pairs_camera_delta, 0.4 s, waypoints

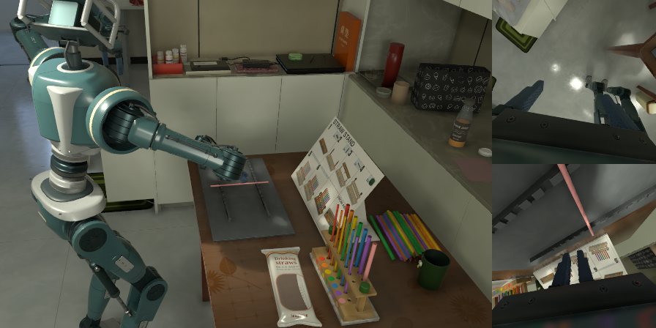R -7 47 1691, 72 53 45, 5 -69 72, 14. L -547 -396 1891, -5 85 52, 66 42 -62, 110. Base. Camera 1766, 4 -85 -52

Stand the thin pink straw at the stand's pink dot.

R: position x=-22 y=-4 z=+52 rotation rx=-11.9 ry=-10.3 rz=-8.5 | L: position x=+0 y=+0 z=+0 | base forward=+0 left=+0 turn_left=+0.0
